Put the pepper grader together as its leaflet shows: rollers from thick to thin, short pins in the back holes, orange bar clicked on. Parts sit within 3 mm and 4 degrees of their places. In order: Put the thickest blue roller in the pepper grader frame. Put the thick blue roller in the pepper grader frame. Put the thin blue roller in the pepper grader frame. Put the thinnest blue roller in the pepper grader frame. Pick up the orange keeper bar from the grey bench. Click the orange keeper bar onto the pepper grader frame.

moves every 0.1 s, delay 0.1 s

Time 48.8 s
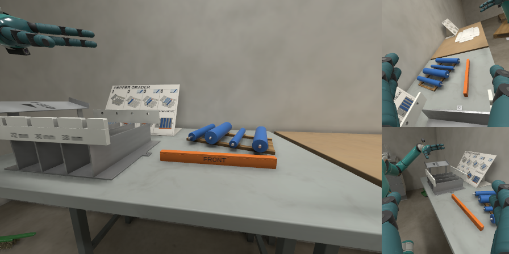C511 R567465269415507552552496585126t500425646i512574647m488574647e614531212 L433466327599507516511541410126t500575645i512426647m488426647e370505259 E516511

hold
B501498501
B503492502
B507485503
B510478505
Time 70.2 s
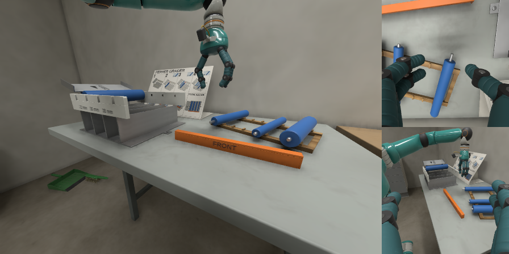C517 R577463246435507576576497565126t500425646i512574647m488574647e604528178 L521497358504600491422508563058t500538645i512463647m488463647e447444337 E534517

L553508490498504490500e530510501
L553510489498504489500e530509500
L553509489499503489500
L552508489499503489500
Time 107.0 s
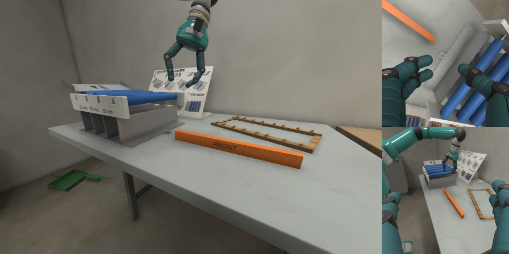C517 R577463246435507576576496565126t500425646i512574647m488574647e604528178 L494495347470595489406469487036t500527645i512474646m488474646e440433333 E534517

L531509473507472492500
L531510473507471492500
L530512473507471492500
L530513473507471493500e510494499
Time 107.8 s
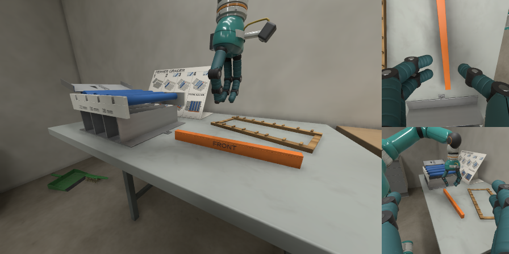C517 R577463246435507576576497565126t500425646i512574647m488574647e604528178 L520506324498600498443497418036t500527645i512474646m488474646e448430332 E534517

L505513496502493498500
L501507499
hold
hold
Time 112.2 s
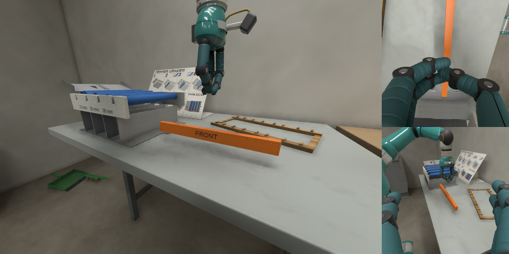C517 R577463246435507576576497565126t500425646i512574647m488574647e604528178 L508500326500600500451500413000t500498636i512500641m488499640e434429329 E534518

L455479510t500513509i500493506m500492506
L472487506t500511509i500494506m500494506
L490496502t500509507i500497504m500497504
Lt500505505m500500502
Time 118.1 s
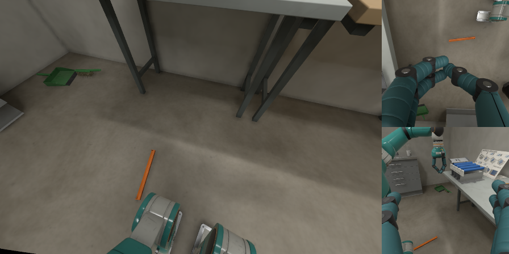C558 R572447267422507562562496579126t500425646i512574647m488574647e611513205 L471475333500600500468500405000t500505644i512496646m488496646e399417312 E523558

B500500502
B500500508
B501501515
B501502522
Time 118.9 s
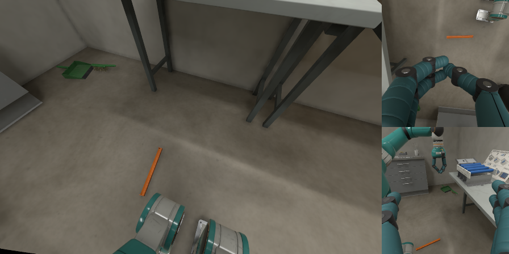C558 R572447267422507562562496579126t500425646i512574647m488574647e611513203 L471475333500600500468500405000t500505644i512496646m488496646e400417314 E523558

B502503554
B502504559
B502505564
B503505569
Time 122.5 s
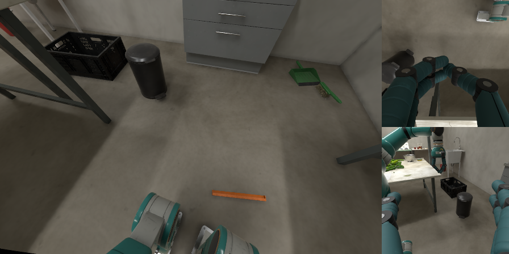C558 R572448268422507562562496578126t500425646i512574647m488574647e611513205 L471475333500600500468500405000t500505644i512496646m488496646e399417312 E523558

R494504508504497493500e505495503
R492506510506497491500e504495505
R490507513507496489500e505494507
R487508515508495487500e507492508
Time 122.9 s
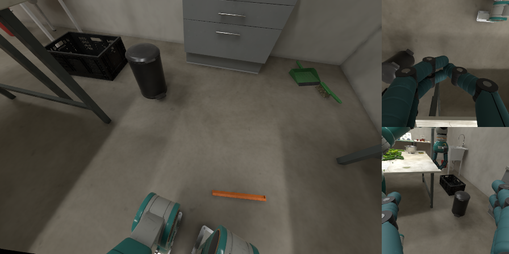C558 R568450272420512559557482580126t500425646i512574647m488574647e613512207 L471475333500600500468500405000t500505644i512496646m488496646e399417312 E523558

R486510516510494486500e508491509
R484513516511493484500e508491510
R483515517512491482500e509489511
R481517518514490480500e509487512
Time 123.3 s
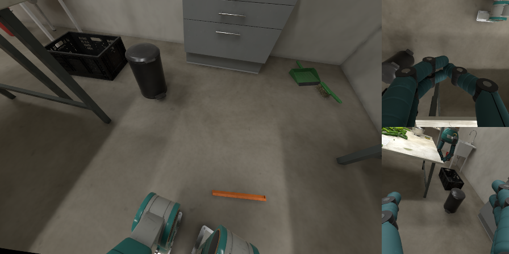C558 R562455279418522553542459581126t500425646i512574647m488574647e616508211 L471475333500600500468500405000t500505644i512496646m488496646e399417312 E523558

R480521518515489479500e509487512
R480524517516488478500e509487511
R481528515516487477500e509486511
R481531514517485476500e510484511
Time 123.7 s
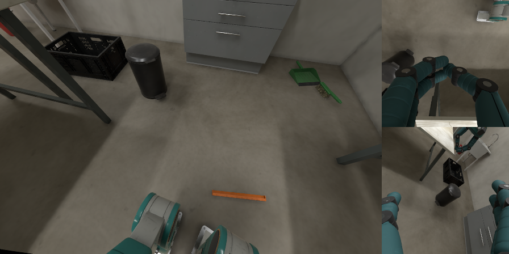C558 R553465286419537545510433573126t500425646i512574647m488574647e619503217 L471476333500600500468500405000t500505644i512496646m488496646e399417312 E523558

R482534513517483476500e510483511
R484537511518481475500e509482511
R487540508518480474500e509482510
R490543505518478474500e509481509
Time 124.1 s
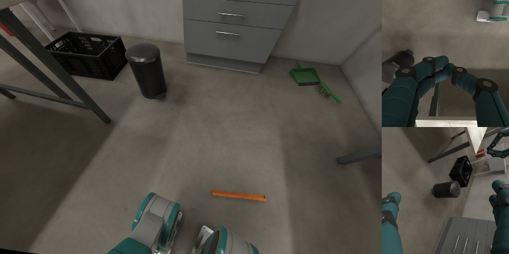C558 R546478291424553537472421554126t500425646i512574647m488574647e623495222 L471475333500600500468500405000t500505644i512496646m488496646e399417312 E523558

R494545503517476475500e508481507
R498546501516475475500e508480506
R503546498515474476500e507480506
R507547495514472476500e508481505
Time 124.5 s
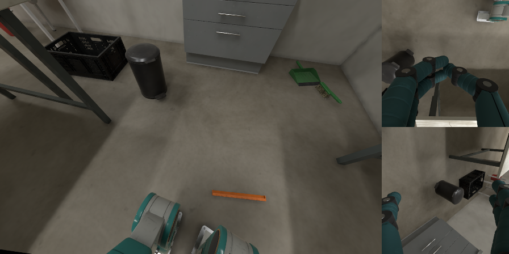C558 R544501292438573527426433512126t500425646i512574647m488574647e627488225 L471476333500600500468500405000t500505644i512496646m488496646e399417312 E523558

R511546492512471477500e507481504
R515545490511471478500e506480503
R519543488509471479500e506481501
R522541486508471481500e505482500
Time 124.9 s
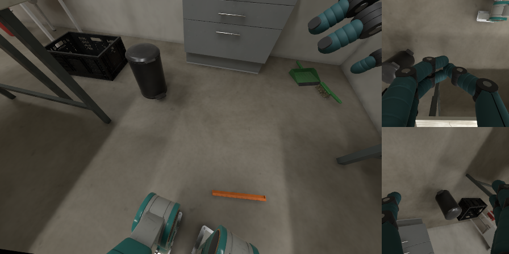C558 R549521288455587518413463467126t500425646i512574647m488574647e630479227 L471475333500600500468500405000t500505644i512496646m488496646e399417312 E523558

R524537485506471482500e505483500
R526535483504471483500e505484499
R527531482503473485500e504484498
R527528481502474486500e504485497
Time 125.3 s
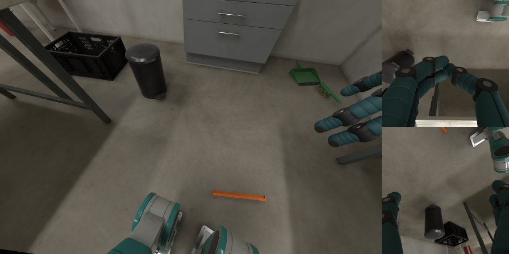C558 R560537281473596510430488430126t500425646i512574647m488574647e632472226 L471476333500600500468500405000t500505644i512496646m488496646e399417312 E523558

R526525481501475488500e503487497
R526522482500477489500e503488497
R525519483499479490500e502491497
R522515484499481492500e502491496
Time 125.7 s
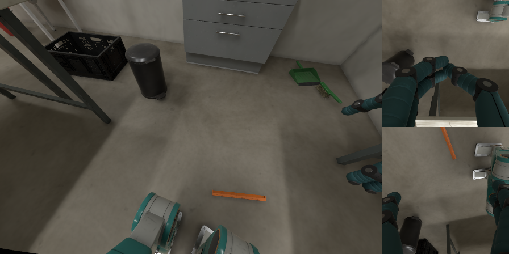C558 R572548273487599504458499409126t500425646i512574647m488574647e634466225 L471475333500600500468500405000t500505644i512496646m488496646e399417312 E523558

R520513484498484493500e502490497
R517511486498486494500e501492499
R514508488498488495500e501494498
R512506490498491497500e501495497
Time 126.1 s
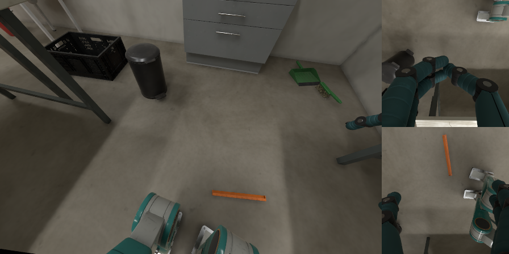C558 R580553266497600500480499402126t500425646i512574647m488574647e634462223 L471475333500600500468500405000t500505644i512496646m488496646e399417312 E523558

R509505493499494498500
R505503496499496498500
R502501498
hold
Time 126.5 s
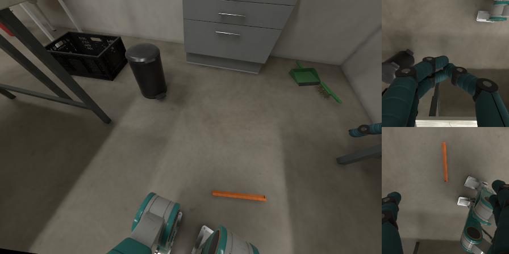C558 R584555264500600498489498401126t500425646i512574647m488574647e635461222 L471475333500600500468500405000t500505644i512496646m488496646e399417312 E523558

hold
R500506500t500505500i500495500m500495500
R500514500t500512500i500488500m500488500
R500527500
R500537500t500510499i500489499m500489499
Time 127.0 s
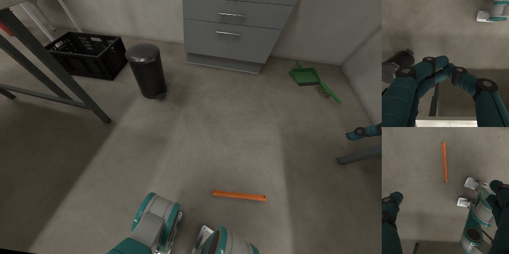C558 R584557264500600498489498401126t500428646i512571647m488571647e634463223 L471475333500600500468500405000t500505644i512496646m488496646e399417312 E523558

R500545500t500507500i500489500m500489500
R499548500501499500500t500506500i500489500m500489500
R499550500t500506500i500488500m500488500
R500549500t500506500i500489500m500489500
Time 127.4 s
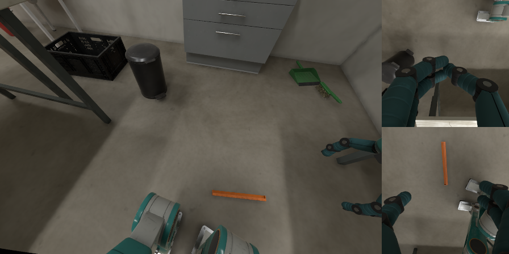C558 R584573264500600498489498401098t500441646i512556647m488556647e631475226 L471475333500600500468500405000t500505644i512496646m488496646e399417312 E523558

R500546500t500507500i500488500m500488500
R500542500t500508500i500488500m500488500
R500531500t500509500i500488500m500488500
R500519500t500509500i500490500m500494500
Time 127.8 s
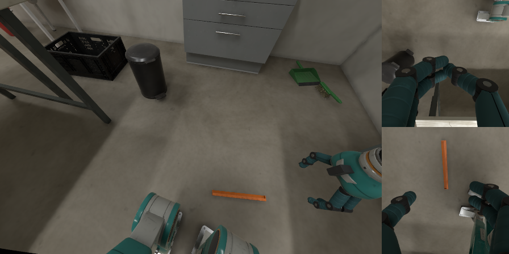C558 R584596263500600498490498401074t500449646i512540647m488540647e626488228 L471475333500600500468500405000t500505644i512496646m488496646e399417312 E523558

R500508500t500509500i500495500m500495500
R500502500t500509500i500497500m500496500
Rt500511500i500498500
Rt500509498i500491498m500491498
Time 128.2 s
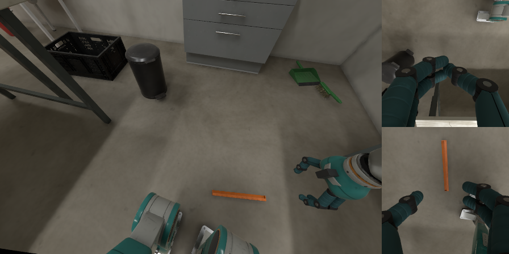C558 R584601263500600498490498401055t500460646i512532647m488533647e624491228 L471475333500600500468500405000t500505644i512496646m488496646e399417312 E523558

Rt500502500i500499500m500499500
Rt500507499i500496499m500495499
R500501500t500501501i500503501m500503501 L500501500
R500504500e500502503 L500504500e500508502
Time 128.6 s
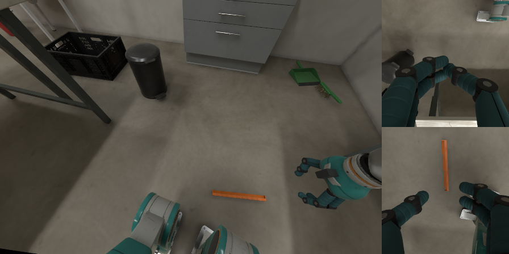C558 R584601263500600498490498401044t500467645i512528646m488528646e624491228 L471475333500600500468500405000t500505644i512496646m488496646e399417312 E523558

R499508499e501507502 L500509500e499516504
R499512499t500499500i500502500e501512500 L500513500e499522505
R500515499e502516499 L500515500e499524505
R500519499e502520500 L500519500e499527505
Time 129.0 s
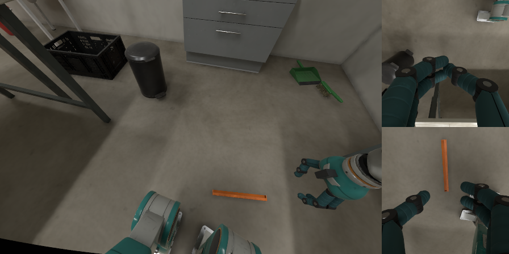C558 R583601263500600498490498401044t500469646i512530647m488530647e625491229 L471476333500600500468500405000t500505644i512496646m488496646e398420314 E523558

R500522500499500501500e501523500 L500522500499500500500e500530506
R500525500e500525500 L500525500e500530506
R501527500e499525500 L500527501e499529505
R500524500e500523501 L500524500e500526504
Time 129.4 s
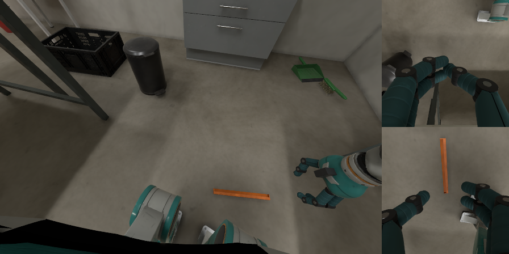C558 R584602264499600498490498401045t500468646i512531647m488530647e625493230 L471477334500600499468499405000t500505644i512496646m488496646e398424317 E523558

R500520500e501521501 L500521500e500525504
R500520500e501521500 L500520500e500525504
R500519500e501520500 L500519500e500523504
R500519500e502519501 L500518500e500522503
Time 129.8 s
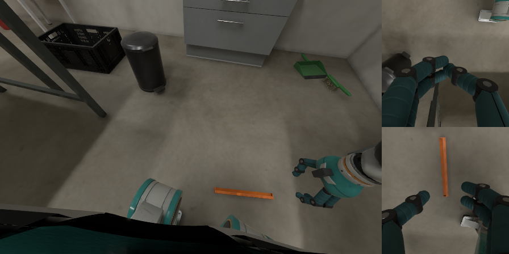C558 R584604264499600497490497401045t500468646i512531647m488530647e626493231 L472479334500600499468500405000t500505644i512496646m488496646e398426320 E523558

R500520500e502521501 L500520500e500523504
R500520500e502522501 L500521500e500524504
R500521500e502522501 L500522500e500525504
R500521501e502522501 L500521500e501525505
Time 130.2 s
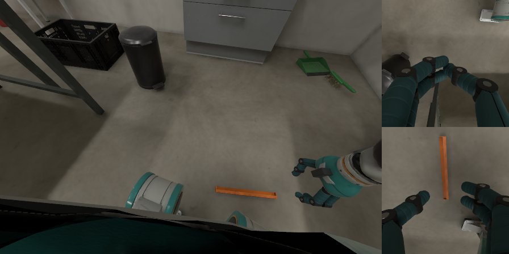C558 R584604264499600497490497401045t500468646i512531647m488530647e626494231 L472479335500600499468500405000t500505644i512496646m488496646e398428321 E523558

R500521501e502522501 L500520501e501525505
R501520500e503521501 L500520501e501524505
R500521500e503523501 L500522500e501525505
R500521500e503524501 L500522500e501526505
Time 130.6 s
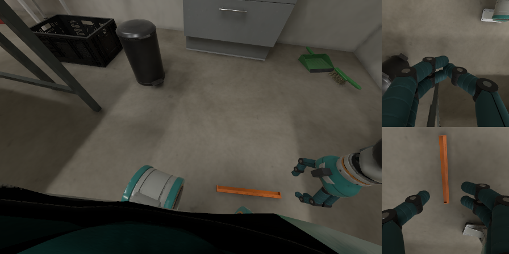C558 R584604264499600497490497401045t500468646i512531647m488530647e627494232 L472479335500600499468500405000t500505644i512496646m488496646e398430323 E523558

R500522500e503524501 L500522500e501526505
R501521500e503523502 L500521500e501525505
R500522500e503523502 L500521500e501526505
R500520501e503523502 L500520500e501525505
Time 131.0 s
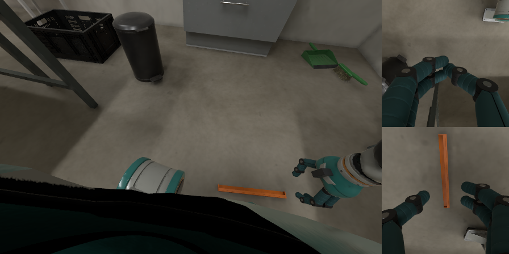C558 R584604264499600497490497401045t500468646i512531647m488530647e628495232 L472479334500600499468500405000t500505644i512496646m488496646e398431324 E523558

R500520500e503523501 L500521500e501525505
R500519500e504522501 L500519500e501525505
R500520500e504523501 L500519500e501525505
R500520501e504523502 L500519500e502525506
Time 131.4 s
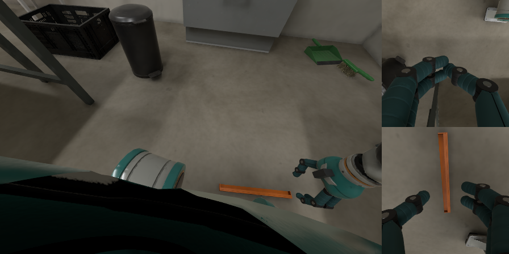C558 R584603264499600498490497401045t500468646i512531647m488530647e630496232 L471478334500600500468500405000t500505644i512496646m488496646e398434326 E523558

R500521500e504523502 L500520500e501525506
R500520501e504523502 L500521500e501525505
R500520501e504523501 L500521500e501525505
R501520501e503523501 L500520500e501525505
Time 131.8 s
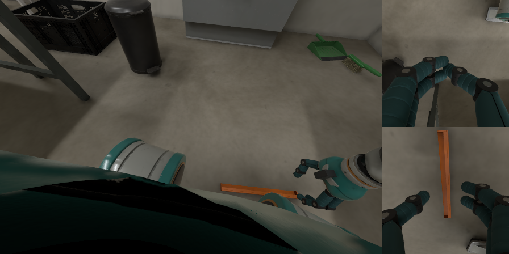C558 R583602263499600498490497401045t500468646i512531647m488530647e631495232 L471477333500600500468500405000t500505644i512496646m488496646e398434327 E523558

R501520500e503522501 L500519499e501524505
R500519500501500499500e503521501 L500518499e501523504
R500516501e503519500 L500516499e501522504
R500513500e503516500 L500513500501500500500e501519504
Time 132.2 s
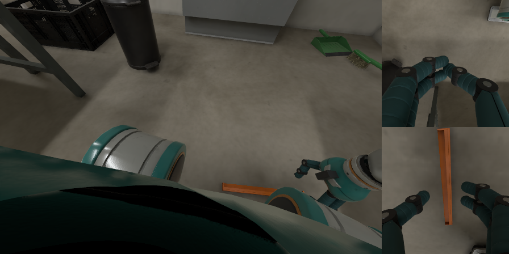C558 R583601262500600498490498401045t500468646i512531647m488530647e632495231 L471476332500600500468500405000t500505644i512496646m488496646e398435328 E523558

R500510501e502511500 L500510500e501513503
R500506500e500506499 L500507499e500508501
R500503500 L500503499e499504501
hold
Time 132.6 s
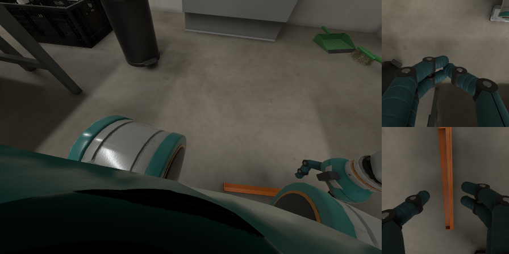C558 R583600262500600498490498401045t500468646i512531647m488530647e632496231 L470475331500600501468501405000t500505644i512496646m488496646e398436329 E523558

hold
hold
E386500
hold
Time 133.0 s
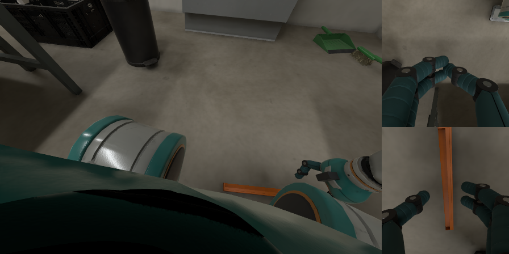C558 R583601262500600498490498401045t500468646i512531647m488530647e632496231 L470475331500600501468501405000t500505644i512496646m488496646e398436329 E523558

hold
hold
hold
hold
